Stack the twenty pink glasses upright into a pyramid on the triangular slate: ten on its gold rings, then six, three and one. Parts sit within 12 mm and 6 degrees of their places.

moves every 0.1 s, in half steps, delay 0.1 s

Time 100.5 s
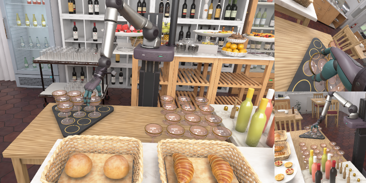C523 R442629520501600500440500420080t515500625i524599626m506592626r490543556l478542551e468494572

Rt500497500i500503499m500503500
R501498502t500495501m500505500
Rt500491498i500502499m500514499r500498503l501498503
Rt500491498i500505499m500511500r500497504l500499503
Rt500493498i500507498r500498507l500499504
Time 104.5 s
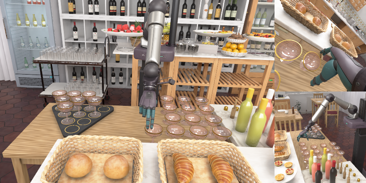C523 R524622457500600500489500401096t515487623i524606624m507606625r490540566l479539559e531501540

R526506483
hold
hold
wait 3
R496498501
R494498502
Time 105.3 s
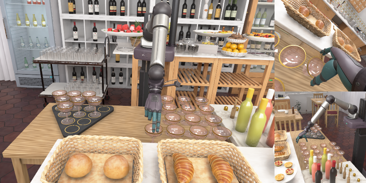C523 R528623454500600500489500401096t515487623i524606624m507606625r490540566l479539559e534504539

hold
hold
hold
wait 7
R498514501
R498530501
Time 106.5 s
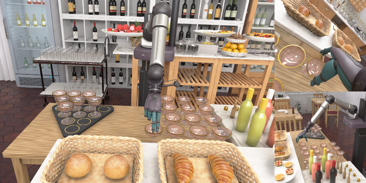C523 R527623454500600500489500401096t515487623i524606624m507606625r490540566l479539559e534504539

R496544501
R496546501
R499540503
R499530503
hold
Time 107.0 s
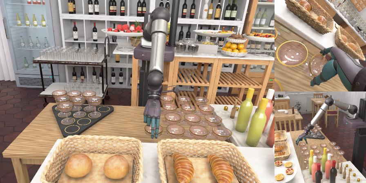C523 R527631454500600500489500401096t515487623i524606624m507606625r490540566l479539559e533509536

R499508503
hold
hold
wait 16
Rt500511502i500493501m500495500
hold
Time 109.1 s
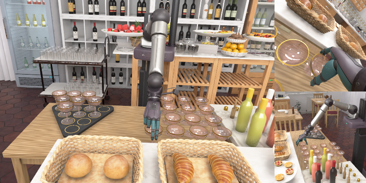C523 R527633454500600500489500401096t515487623i524606624m507606625r490540566l479539559e532511536

Rt500509501i500494500m500495500
Rt500505500i500495500m500495500
Rt500499500i500495500m500495500
Ri500494500m500495500
Ri500495500m500495500
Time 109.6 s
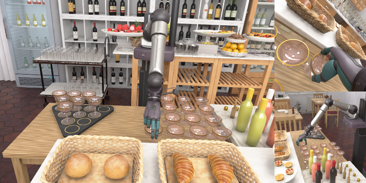C523 R527633454500600500489500401083t515497624i524594625m506597625r490540566l479539559e532511536

Ri500494500m500495500
Ri500499500m500495500
Rm500495500
Ri500501500m500499500
Rt500508501i500495500m500498499
Rt500516502i499491501m500494500r500500498l501501498
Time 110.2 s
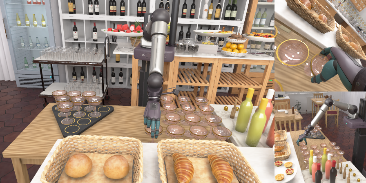C523 R527633454500600500489500401080t515495624i524590625m506591625r490540566l479539559e532511536

Rt500523501i499488500m500490499r500500497
R495494504m500489499r500500497l501501497
R488484508i499488500r500500497
R475472513500502500500m500488499r500500497l500500498
R453462523500506500500r500500497l500500498
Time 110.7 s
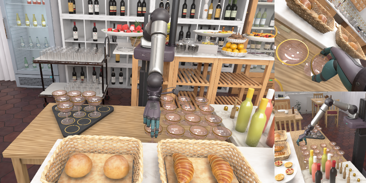C523 R526631455500600500489500401074t515500625i524589625m506591625r490540561l479540555e531510536

R429458533500512500500
R404460546500520500500r500501497l500501498
R386462554500526500500
R375468560500532500500
R371472562500536500500r500501498l500501498
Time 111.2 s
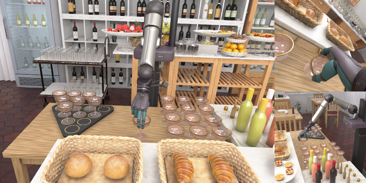C523 R510625462500600500477500403074t515500625i524589625m506591625r490541558l479541553e524502539

R369474562500538500500
R367476563500540500500
R367480563500542500500t501519501r499502499
R369482562500542500500
R379484559500538500500
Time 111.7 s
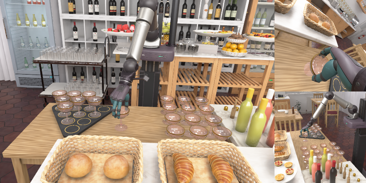C523 R483620474500600500452500412074t515500625i524589625m506591625r490542556l478542551e517495543

R389486553500534500500
R403490549500530500500
R406494545500528500500
R401498549500530500500
R389500553501532502500
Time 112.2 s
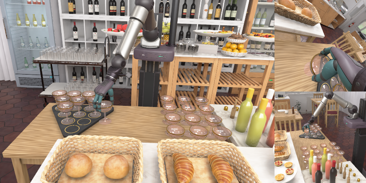C523 R462618484500600500433500426074t515500625i524589625m506591625r490543556l478542551e511494545

R381504558501532502500
R382506556501528502500
R393512552500524500500
R411516543500518500500
R437520532500512500500
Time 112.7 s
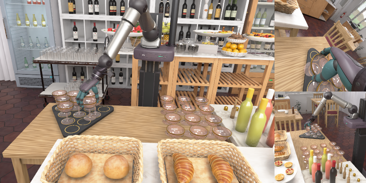C523 R437620496500600500419500442074t515500625i524589625m506591625r490543556l478542551e500498546

R460520520
R481516511
hold
hold
hold
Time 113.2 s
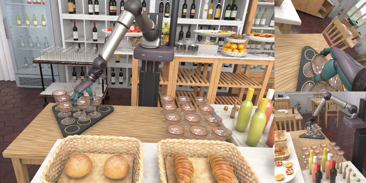C523 R432623498500600500417500444074t515500625i524589625m506591625r490543556l478542551e496500546

hold
hold
hold
R503498503
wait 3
R500506500501498502500
R500516500501496504500
R498524501
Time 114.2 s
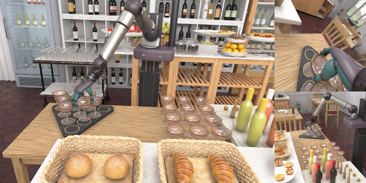C523 R433624498500600500417500444074t515500625i524589625m506591625r490543556l478542551e496500546

R500526500503496501500
R499520503
R501516502
hold
hold
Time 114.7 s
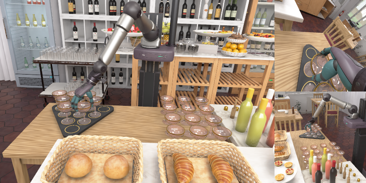C523 R432629498499600502419500442074t515500625i524589625m506591625r490543556l478542551e495504545

R501500502
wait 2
Rt500509501i499494500m500494500
Rt500501500i500500501m500499500
Rt500498500i500502500m500502500
Rt500497500i500504500m500504500
Rt500491499i500512499m500512500r500499502l500499501
Rt500490499i500515499m500514500r501497503l501497503
Rr500498506l501498505
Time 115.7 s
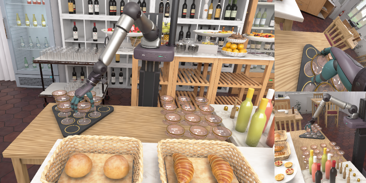C523 R432629498499600502419500442093t515491624i524599625m506600626r490542557l478541552e495505545

Rt500498499r500499504
Rl500500502
Rt500501500r500500502l500500502
Rr500500502
Rr500500502
Rr500500502l501500502
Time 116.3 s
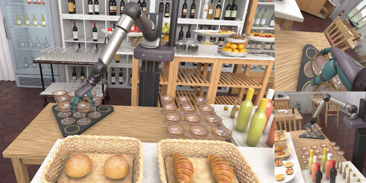C523 R432629498499600502419500442096t515488623i524606624m506607626r490540564l479539558e495505545

Rr500500502
Rr500500502l500500502
Rl500500501
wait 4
R501490502
R501474502
R503456503
R510442503
R527442505500496500500
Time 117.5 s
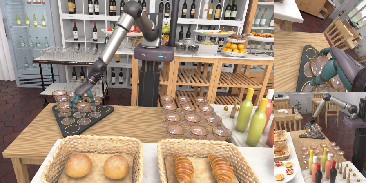C523 R432626498499600501419500442096t515488623i524606624m506607626r490540566l479539560e496502545

R553448507500488500500
R582460512500478500500
R610470517499468498500
R627480519499460498500e488438551
R636486519499456498500e482448551
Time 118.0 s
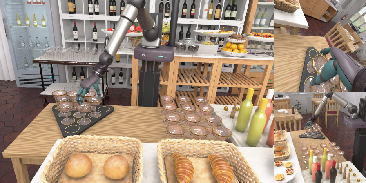C523 R444617500498600501425500434096t515488623i524606624m506607626r490540566l479539560e500491551

R636492519499452498500
R631498518499450498500
R625500518499450498500
R620502516499450498500
R618502516499450498500
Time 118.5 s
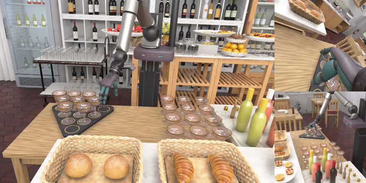C523 R473615503499600501453500412096t515488623i524606624m506607626r490540566l479539560e495482561

R616502517499450498500
R613500516499450498500
R613502516499450498500
R613504516500450500500
R614506518502450499500
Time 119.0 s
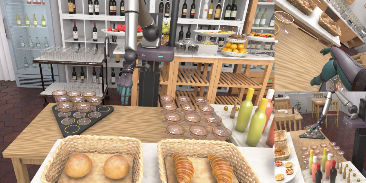C523 R494616506499600500483500401096t515488623i524606624m506607626r490540566l479539560e493481562

R618508516501450497500
R618510518501450497500
R622510517499450498500
R627512519499450498500
R632514520499452498500
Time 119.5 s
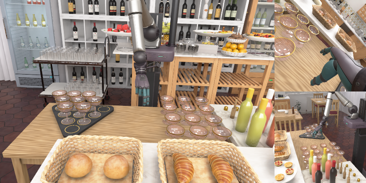C523 R520618509499600500522501402096t515488623i524606624m506607626r490540566l479539560e496483559

R634516519499454498500
R629516519499460498500
R616516517500466500500
R592514515500476500500
R567514511500486500500
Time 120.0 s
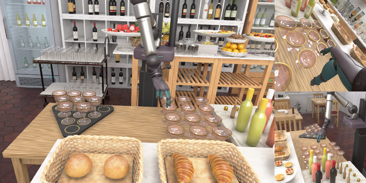C523 R544621512500600500547500412096t515488623i524606624m506607626r490540566l479539560e504487552

R543512508499492498500
hold
hold
hold
hold
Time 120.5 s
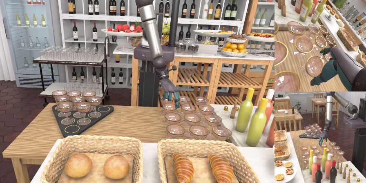C523 R554623513500600500553500415096t515488623i524606624m506607626r490540566l479539560e510489549

hold
hold
hold
R496498501
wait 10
R499516503
R499530503
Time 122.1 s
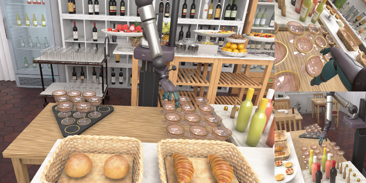C523 R553623513500600500553500415096t515488623i524606624m506607626r490540566l479539560e510489549

R499542503
R501544502
R501538502
R499530503
R498518501
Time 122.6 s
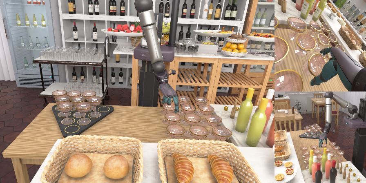C523 R554631513500600500553500415096t515488623i524606624m506607626r490540566l479539560e510496545

hold
R499502503
hold
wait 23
Rt500511502i500491502m500495500
hold
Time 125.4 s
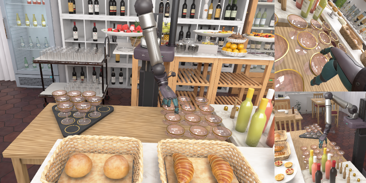C523 R553633513500600500553500415096t515488623i524606624m506607626r490540566l479539560e510498543

Rt500509501i500493501m500496500
Rt500503500i500496500m500496500
Rt500499500i500502500m500496500
Rm500496500
Rm500495500
Rm500495500
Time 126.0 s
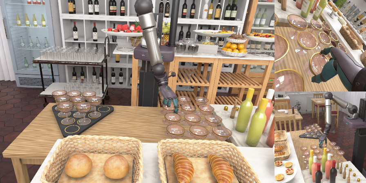C523 R553633513500600500553500415087t515496624i524600626m506598625r490540566l479539560e510498543

Ri500501500m500495500
Rm500495500
Rm500495500
Rt500507501i499498501m500498500
Rt500515501i499494501m500496499r500500497l500500498
Rt500523501i499490502m500492499l501500497
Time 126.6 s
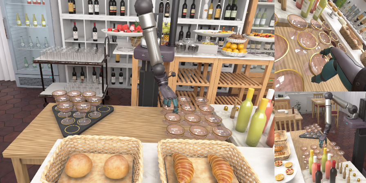C523 R553633513500600500553500415082t515499625i523600626m506592625r490540565l479539559e510498543

R497494503m500490499r500500497
R491480505t500520500i500490501m500487499r500500497l501501497
R475468509500504500500t500519500r500500497
R452458508500508500500r500500497l500500498
R425456505500516500500m500486499r500500497l500500498
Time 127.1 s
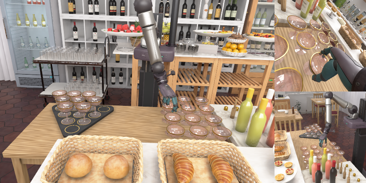C523 R550629513500600500552500415077t515502625i524596626m506592625r490540560l479540555e508494546

R399458495500524500500
R380464484500530500500i499493501r500501498l500501498
R369472471500536500500e429478546
R366476462500540500500e438484541
R367480453500544500500m500487499r500501499l500501499e452490533
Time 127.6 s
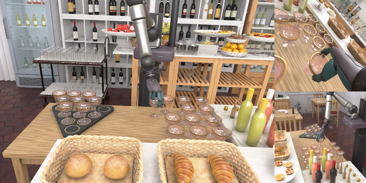C523 R530623511500600500536500407077t515502625i523596626m506592625r490541558l478541552e497489554

R372482449500548500500e471488525
R378484447498548501500
R385486449498548501500r499501499
R389488449498548501500
R394488450500548500500
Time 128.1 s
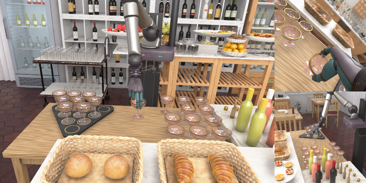C523 R503620499500600500500500400077t515502625i523596626m506592625r490542556l478541551e490487559

R398488451501548502500
R401490452501548502500
R403490453499548503500
R404492455498548501500
R405490457500550500500
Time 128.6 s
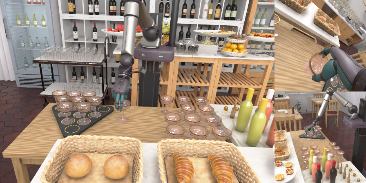C523 R482619489500600500467500406077t515502625i523596626m506592625r490542556l478541551e497488554

R403490459500548500500
R406490461501548502500
R404492461499548503500
R402492462499548503500
R399492465498548501500
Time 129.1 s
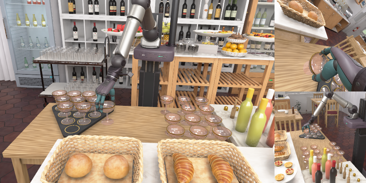C523 R462618481500600500437500422077t515502625i523596626m506592625r490542556l478541551e509494545

R396492468500548500500
R395492471499548503500
R390494477499548503500
R387498484499548503500
R380502497501546502500
